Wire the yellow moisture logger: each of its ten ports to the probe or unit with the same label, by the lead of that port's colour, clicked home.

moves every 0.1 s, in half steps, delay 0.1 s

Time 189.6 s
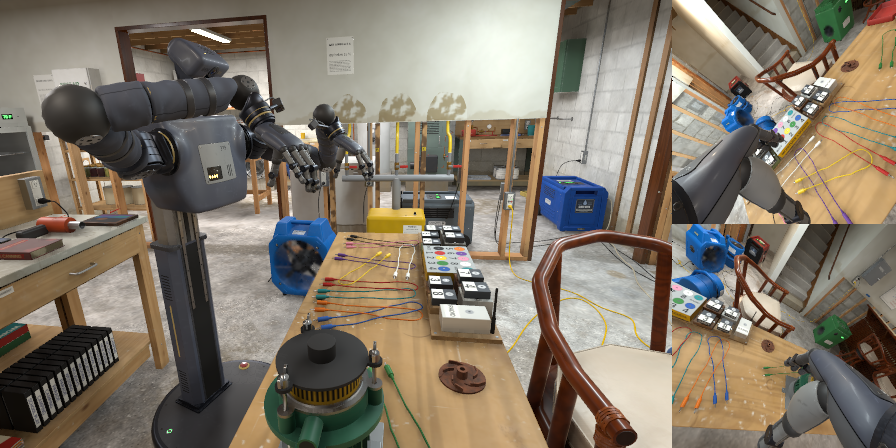C517 R475539452500600500588500453096t515488623i521606624m504606625r487607622l472604602e395499408 L512553554500600500412500547096t515512623i521394624m504394625r487393622l472396602e488550632

hold
Lm500502500
Li498500500m500519499r500511501l500502501
Li496500500m500544485r500542494l502524507
Li495500500m501555462r502564467l506554496
Lm502542456r503552448l507562468
Li498500500m502519468r502525456l504538454
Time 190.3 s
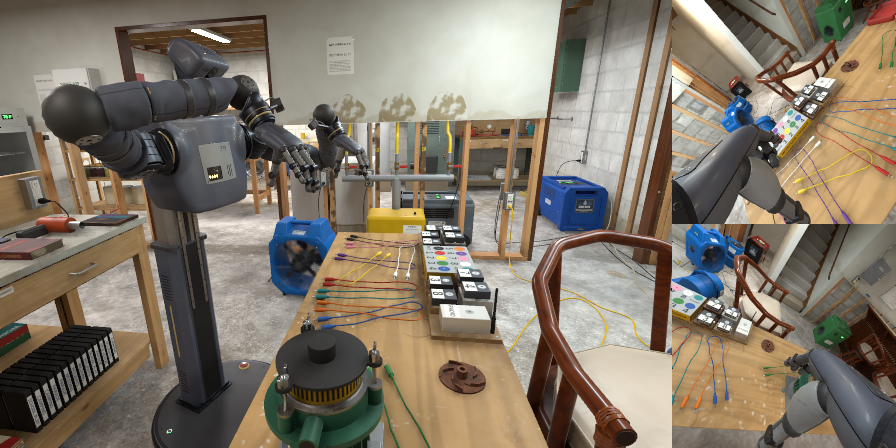C517 R475539452500600500588500453096t515488623i521606624m504606625r487607622l472604602e395499408 L512553554500600500412500547076t515512623i517395624m505447600r488449604l476436606e488550632

Lm501504487l502512462
Lm501501494r500500495l500500484
Lm500500495r500499495l501500494
Rm500498500 Ll500500498
Ri498500500m500481499r500489501l500498501
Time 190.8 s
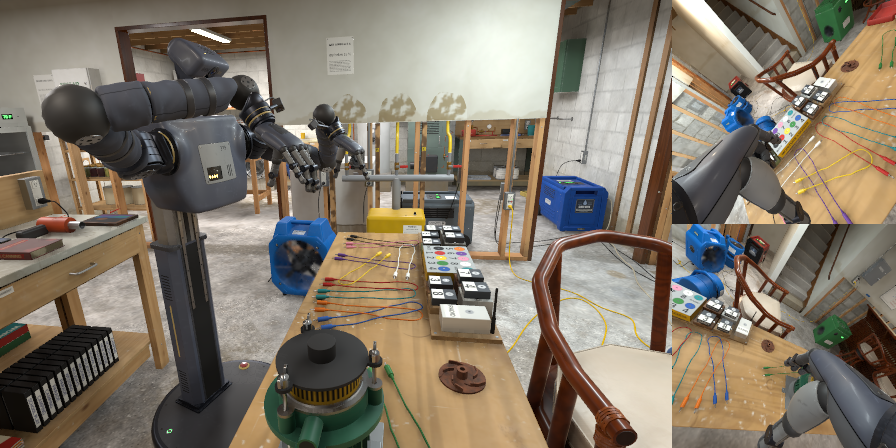C517 R475539452500600500588500453096t515488623i521606624m504606625r487607622l472604602e395499408 L512553554500600500412500547072t515512623i516395624m506456575r490460567l479461560e488550632

Ri496500500m500456485r500458494l502476507
Ri495500500m502444462r502436467l506446496
Rm502458456r503448447l507438468
Ri498500500m502482468r502476456l504462454
Rm501496486l502488462
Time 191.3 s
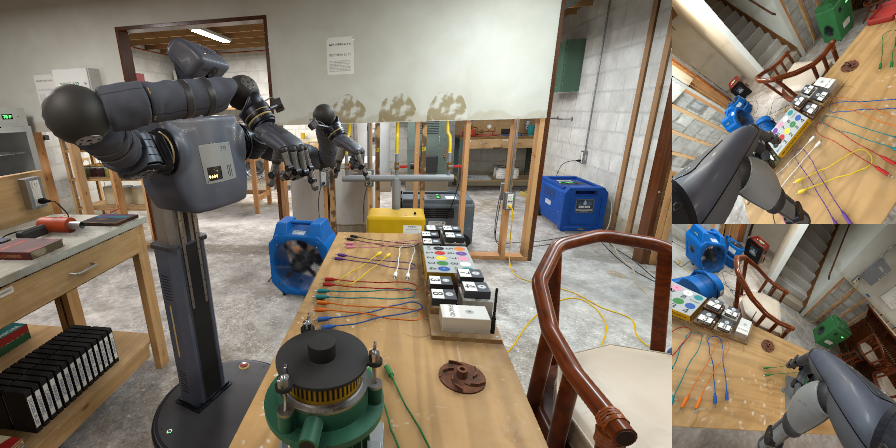C517 R475539452500600500588500452072t515488623i516604624m506545586r490540581l478542587e395499408 L512553554500600500412500547072t515512623i516395624m506456574r490460566l478461560e488550632

Rm500499494l500500484
Rm500500496r500501495l501500494
Rm500500497r500500498 B504500506
Rr500500498 B513500520
Rr500500498 B524501538
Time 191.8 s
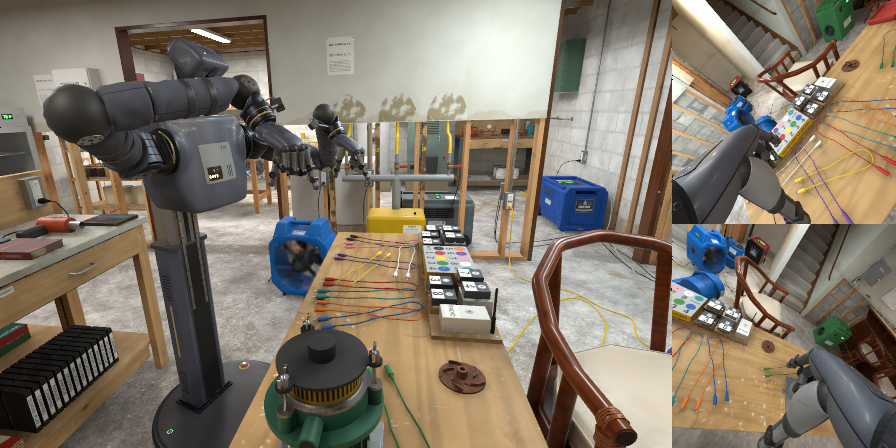C517 R479538453500600500589500455072t515488623i516605624m506544575r490540568l479539560e400499407 L512552556500600500411501545072t515512623i516395624m506456574r490460566l478461560e488550634

R510504501r500500498 L508504500 B533502552
R514504502 B538502558
B538502556
B532501549
B522501535
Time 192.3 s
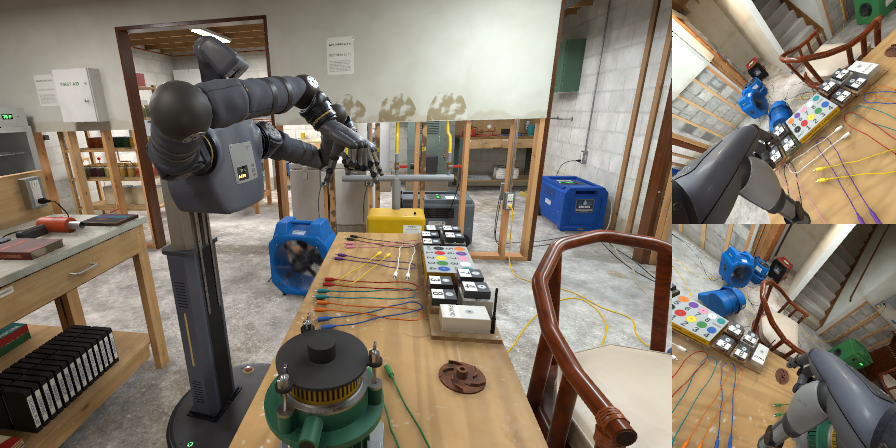C517 R512539466499600500596501472072t515488623i516605624m506544575r490540566l479539559e438499406 L526553573500600500404500527072t515512623i516395624m506456574r490460566l478461560e485550644

B511500517
R488496497 L492496498
hold
hold
hold
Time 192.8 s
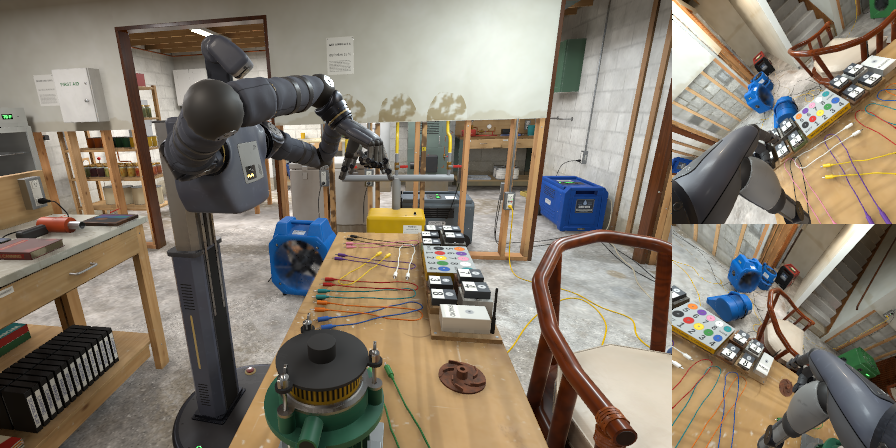C517 R518538470500600500597500477072t515488623i516605624m506544575r490540566l479539559e452499406 L527552577500600500403500523072t515512623i516395624m506456574r490460566l478461560e484550647

hold
hold
hold
hold
hold
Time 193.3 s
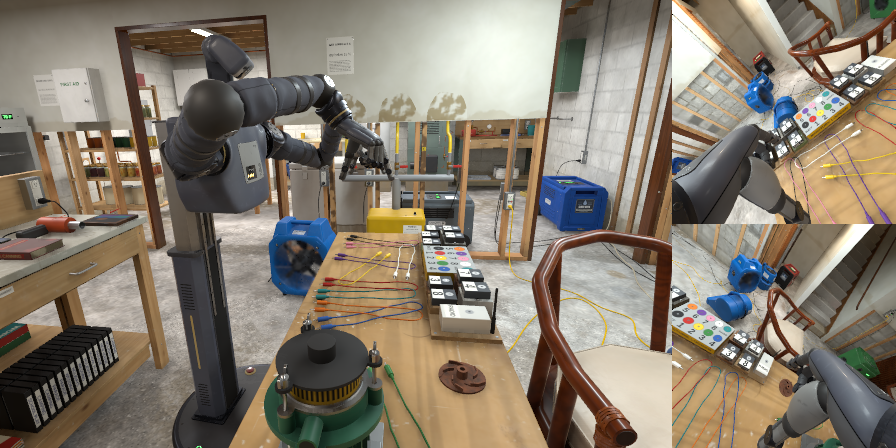C517 R518538470500600500597500477072t515488623i516605624m506544575r490540566l479539559e451499406 L527553577500600500403500523072t515512623i516395624m506456574r490460566l478461560e484550647

R502500494t500502501i500498501 L501504496t500498501i500502501e499496504
R500500485502498499500t500510501i500490501 L502512492t500490501i500510501e499492504
R499502468504496499500t500512501i500489501 L504522485498500501500t500488501i500511501e496496505
R499504452509496498500t500513501i499487499 L505534474496500501500t500487501i499513499e496508499
R502510436511494497500i499487490 L508548465494500500500i499513490
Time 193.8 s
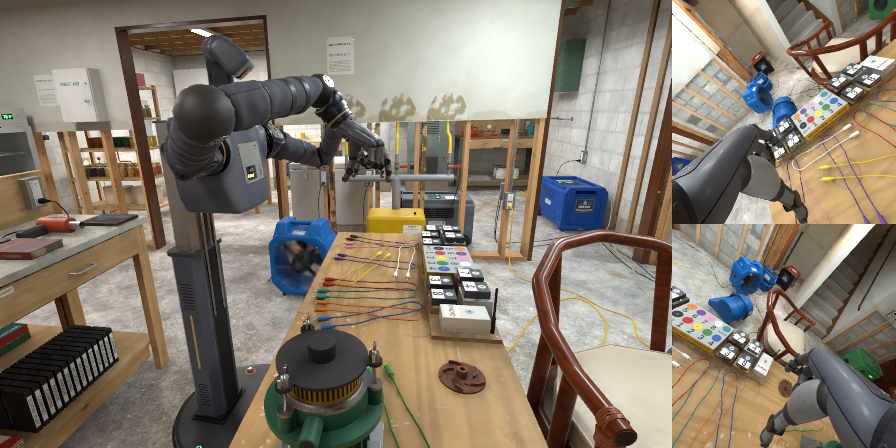C517 R518539465500600502598500479058t515497624i516595625m506544575r490540566l479539559e448501404 L528556575499600498403500523058t515503624i516405625m506456574r490460566l478461560e484549648

R503518426511492497500i500486483 L510558457494502500500i500514483
R502530415513492498500t500501497i501489484 L513564454493502502500t500499497i501511484
R503540409515490498500t500505493i502490491 L514568452491500502500t500495493i502510491
R502554407515490498500t500510486i501490498 L514570450491500502500t500490486i501510498
R501562409513492498500t500511484i501489500 L514570450493502502500t500489484i501511500
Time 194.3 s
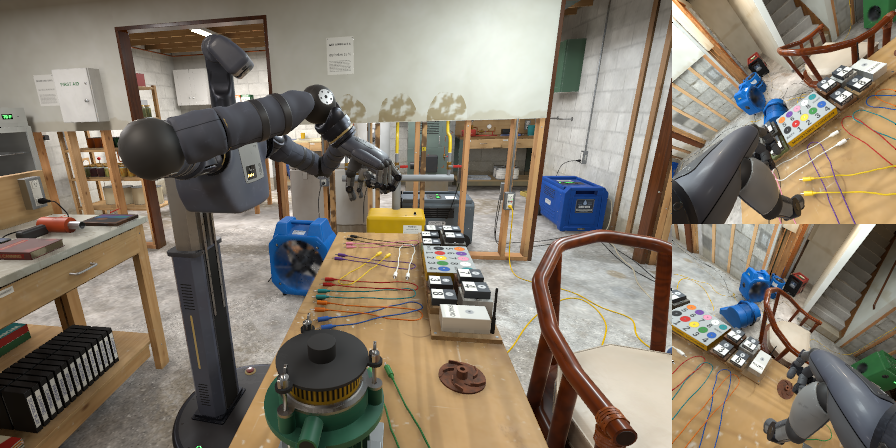C517 R519547443502599516599500487037t516507621i516574607m506544575r490540566l479539559e430512395 L531573562498600491403500524037t516493621i516426607m506456574r490460566l478461560e484559642

R503562418513492498500t501510487i501495500 L514570452493502502500t501490487i501505500e496554463
R503556430511492497500t501509494i500496500 L514570452491500502500t501491494i500504500e490556464
R503548447509494498500t501510498 L514570452491500502500t501490498
R501538461506496500500t500504499i500497499m500500499 L514570452492500500500t500496499i500503499
R500526477t501509497i502489495m500500497r500501498l500501499 L514570452492500500500t501491497i502511495m500500498r500500498l501499498
